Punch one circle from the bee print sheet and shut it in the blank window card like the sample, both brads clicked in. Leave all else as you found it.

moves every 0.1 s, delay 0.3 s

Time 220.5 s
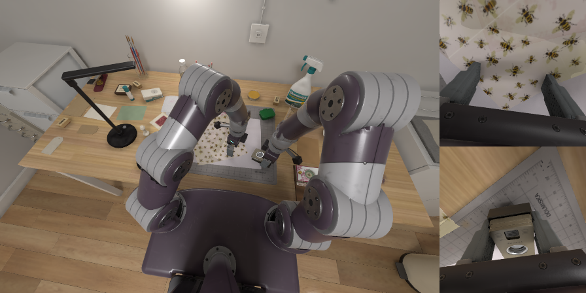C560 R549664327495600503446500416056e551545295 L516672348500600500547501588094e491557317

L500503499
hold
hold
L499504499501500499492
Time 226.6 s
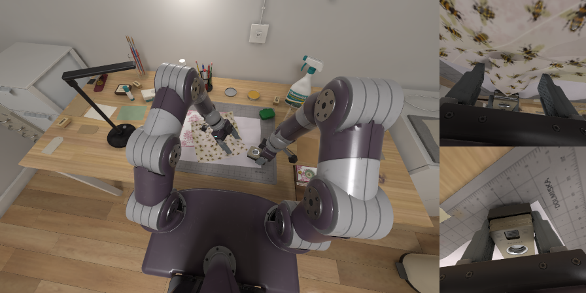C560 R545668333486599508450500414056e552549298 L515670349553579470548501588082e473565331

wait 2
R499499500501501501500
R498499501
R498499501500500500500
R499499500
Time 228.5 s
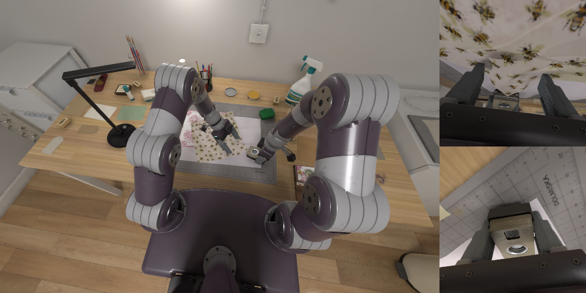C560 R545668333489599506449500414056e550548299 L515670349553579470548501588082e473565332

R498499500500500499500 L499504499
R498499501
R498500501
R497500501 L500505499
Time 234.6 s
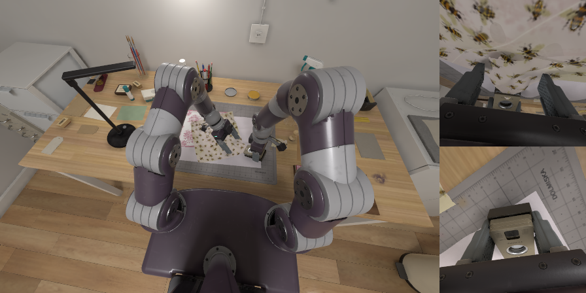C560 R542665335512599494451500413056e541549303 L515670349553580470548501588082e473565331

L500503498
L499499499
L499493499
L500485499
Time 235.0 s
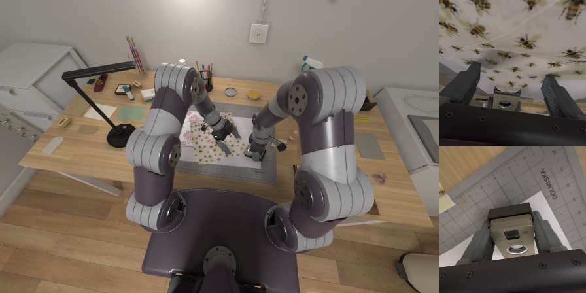C560 R542665335512599494451500413056e541549303 L515670349553580471547501588094e473565331

R500499499 L496482501501500500500
L488486505501500501500
L481492509501500501500
L476497512502500501500
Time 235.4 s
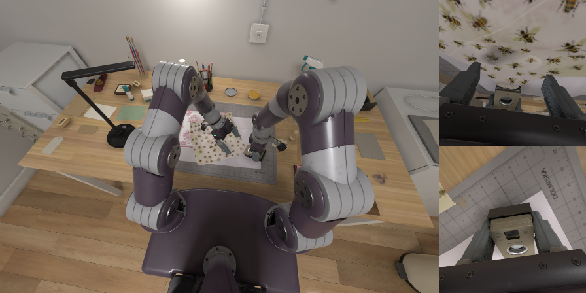C560 R542665334512599493451500413056e541549303 L515667349553580471548500588094e473562329

L479500510
L490500504
L498500500
hold
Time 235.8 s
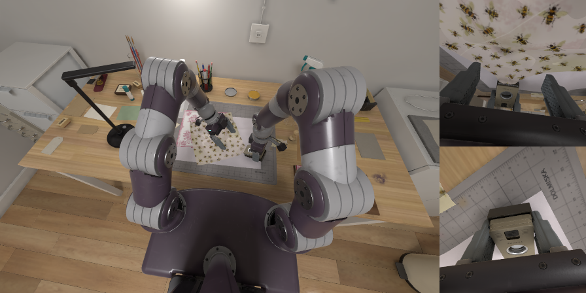C560 R542665335512599493451500413056e541549303 L507663353552581473547499588094e468560328

hold
L500507500
L500513500
L500513500
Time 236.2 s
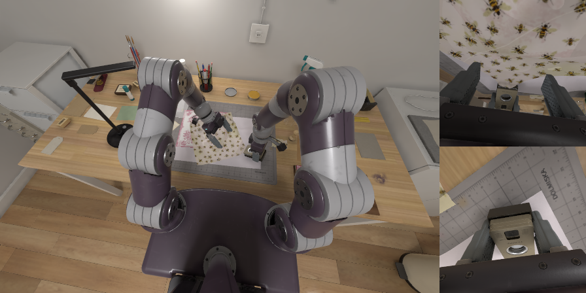C560 R542665335512599493451500413056e541549303 L505663354552581473547499588094e466560329

L500510499
L500508499
L500506499
hold
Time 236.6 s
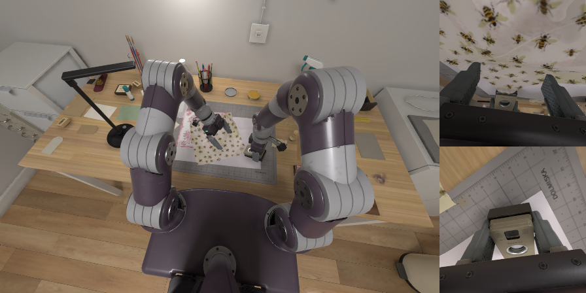C560 R542665335512599494451500413056e541549303 L505667354552581473547499588094e467563331

hold
hold
hold
hold
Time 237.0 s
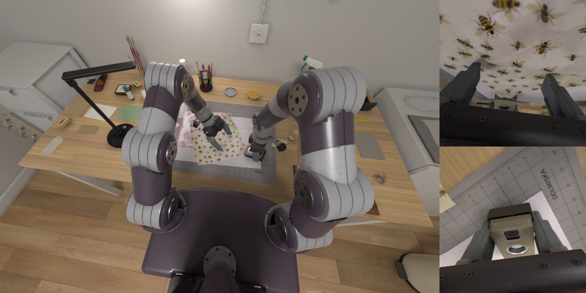C560 R542665335512599494451500413056e541549303 L505670355552581473547500588094e467565333

L500502500501500500500
hold
L500502499
hold
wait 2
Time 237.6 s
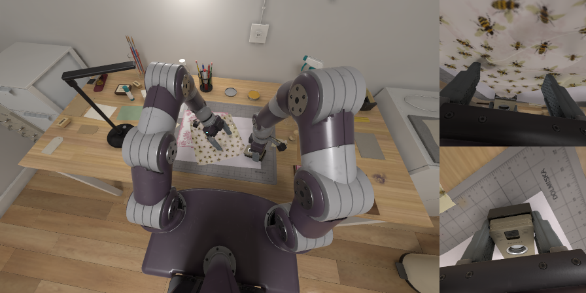C560 R542665335512599494451500413056e541549303 L505670355551581472547500588094e467565333

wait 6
R500498500499500498500
R501498501498500497500
R501498502498500497500
R501498502498500496500
R501498502498500496500
R500498502498500497500
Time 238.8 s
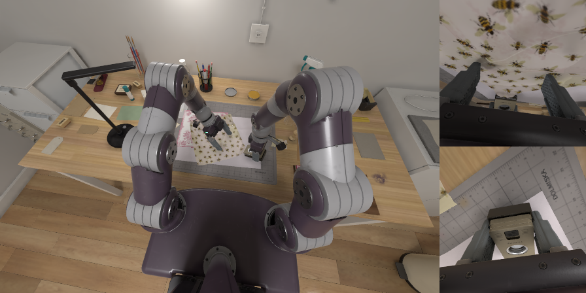C560 R542665335514599492451500413056e541549304 L505670355551581472547500588094e467565333

R500498501499499497500
R501498501499499497500
hold
R500499500
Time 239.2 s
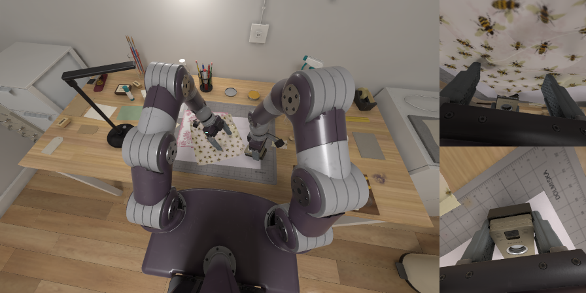C560 R542665336519597489451500413056e539551306 L505670355551581472547500588094e467565333

hold
hold
R500499500
R499499501
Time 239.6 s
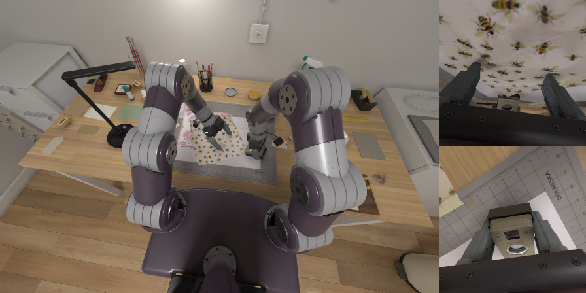C560 R543665337522597488452500412056e539551306 L505670355551581472547500588094e467565333

R500499502
hold
R501499501
R501499501
R501499502
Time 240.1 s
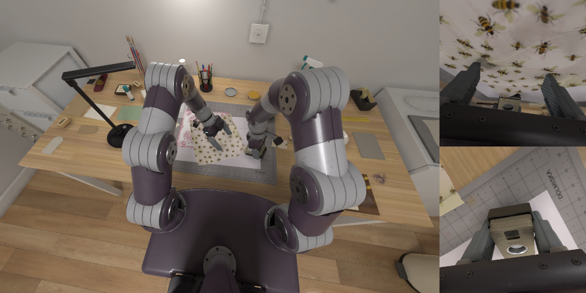C560 R543665337522597488452500412056e539551307 L505670355552581472547500588094e467565333

hold
hold
hold
R500499498501503501500
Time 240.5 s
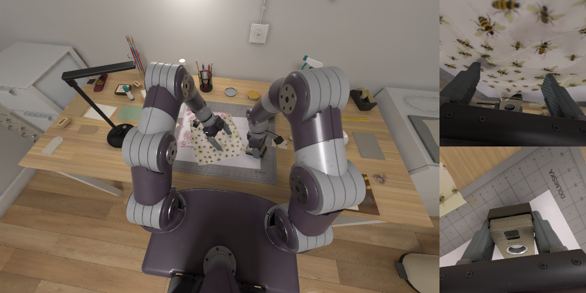C560 R543665338522597488452500412056e539551307 L505670355552581472547500588094e467565333

R499500496501507502500
R499500495501508502500
R499500496501507502500
R499500496501507502500
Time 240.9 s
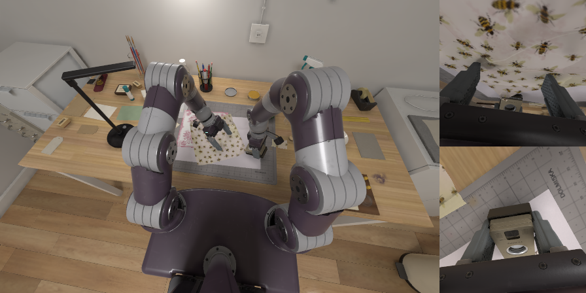C560 R543665338521597488449500414056e539551307 L505670355552581472547500588094e467565333

R499501495502507502500
R498501495502507502500
R498500496502507503500
R498500496502507503500
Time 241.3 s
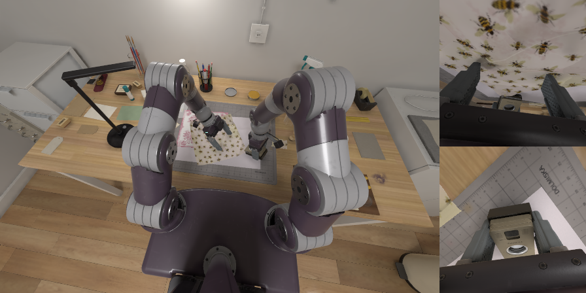C560 R543665336516598487439500421056e540551306 L505670355552581472547500588094e467565333

R498500496502506502500
R498500496502506502500
R498500496502506502500
R498500496502506502500
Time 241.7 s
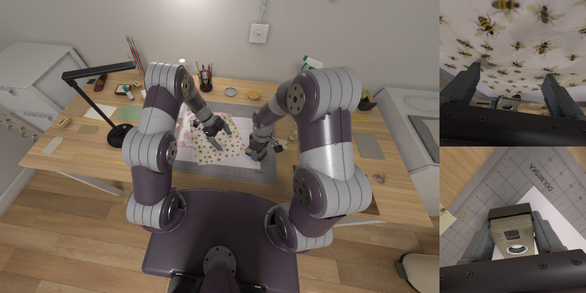C560 R542666334511599489431500428056e542550305 L505670355551581472547500588094e467565333

R498500496502506502500
R499500498
hold
hold
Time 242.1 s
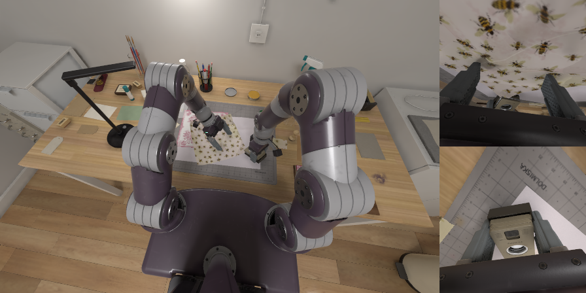C560 R541666333508599491425500434056e542549304 L505670355551581472547500588094e467565333

hold
R498499498501503501500
R498500497502505501500
R498501496503505501500
R498501496503505502500
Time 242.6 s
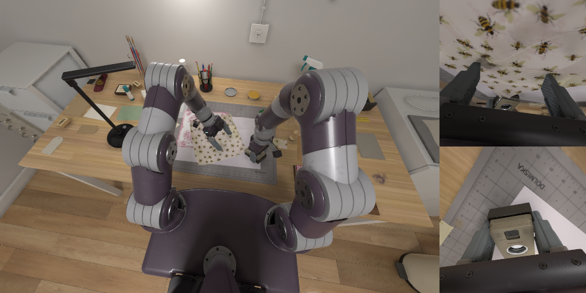C560 R541667333507599491423500436056e543549303 L505670355551581472547500588094e467565333

R498500496502505502500
R498500497502505502500
R497500497502505502500
R496499497501505501500
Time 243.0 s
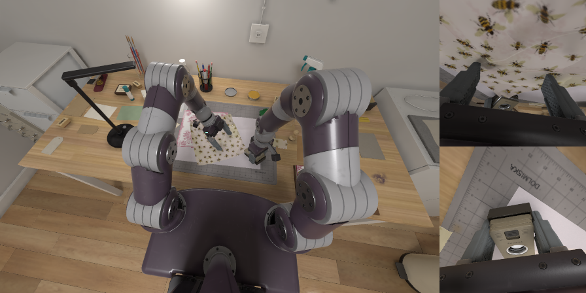C560 R540667331504600495419500442056e543549302 L505670355551581472547500588094e467565333

R496499496501505500500
R497500497501504500500
R497500497501504501500
R496499497500504501500
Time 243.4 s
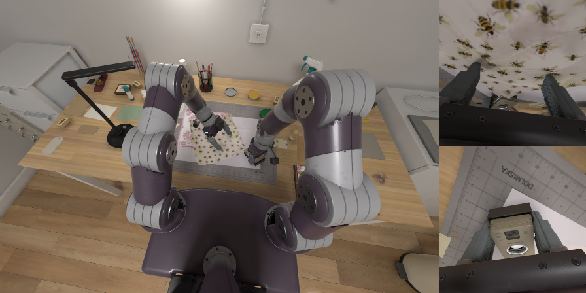C560 R539667330502600497414500448056e543548301 L505670355551581472547500588094e467565333

R496499498500503500500
R496499498500502500500
R496499497500502500500
R497499498500503500500
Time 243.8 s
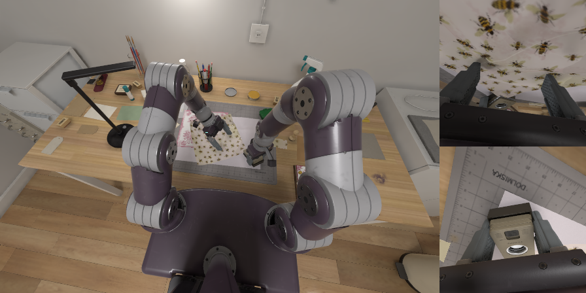C560 R538668329501600498411500454056e542548300 L505670355551581472547500588094e467565333

R498499499
R499499499
hold
hold
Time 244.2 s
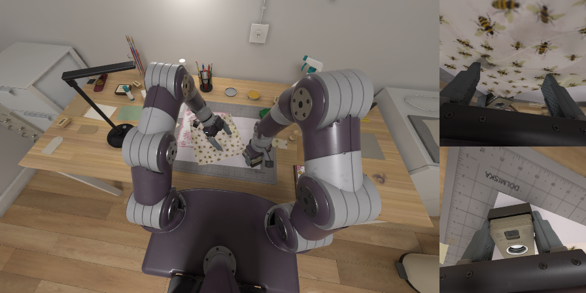C560 R536668328501600497410500457056e542548300 L505670355551581472547500588094e467565333

hold
R498499499501501500500
R497499498501502500500
R496499497500503500500
R496499497500503500500
R496499498500502500500
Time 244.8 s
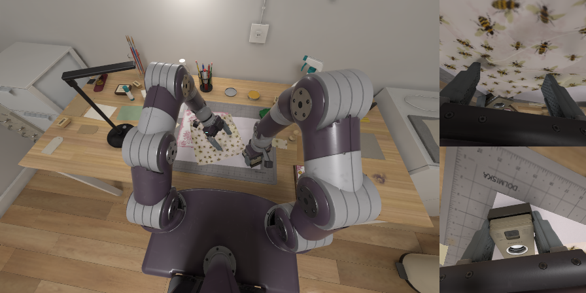C560 R536668328501600497409500458056e541548300 L505670355551581472547500588094e467565333

R496499498500502500500
R496499498500502500500
R496499498500502500500
R495499498
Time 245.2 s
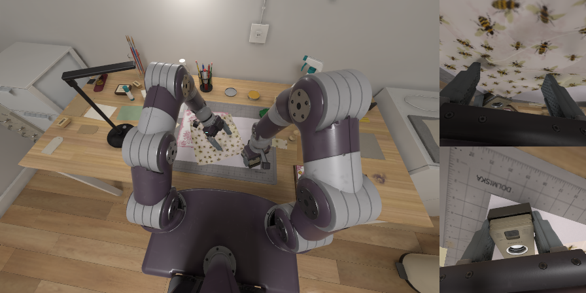C560 R534668327501600498407500462056e540548299 L505670355551581472547500588094e467565333

R496499498500501501500
hold
R499499499
hold
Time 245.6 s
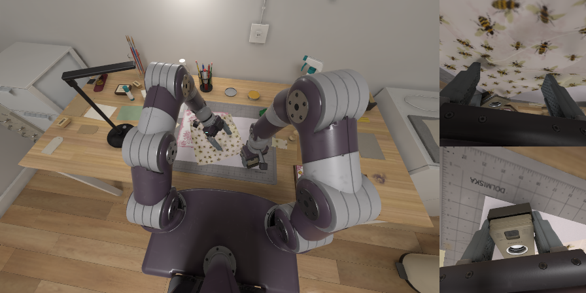C560 R532668327501600498406500465056e539547299 L505670355551581472547500588094e467565333

hold
R499499499500501499500
R497498498
R496498498499501500500
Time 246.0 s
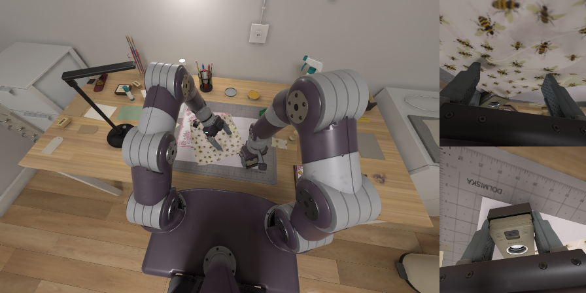C560 R532668326500600497406499466056e539547299 L505670355551581472547500588094e467565333

R496498498499501500500
R496498498498501499500
R496498498497501499500
R497498499497501499500
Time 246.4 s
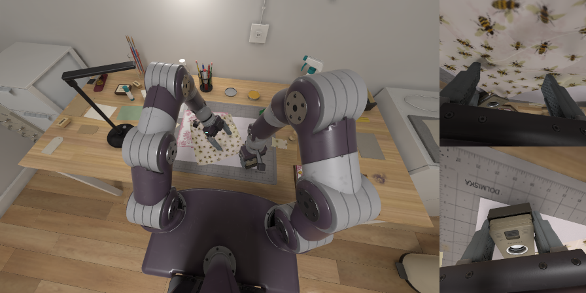C560 R531667326501600497406500467056e538547299 L505670355551581472547500588094e467565333

R497498499
R496499498499501500500
R496499498
hold
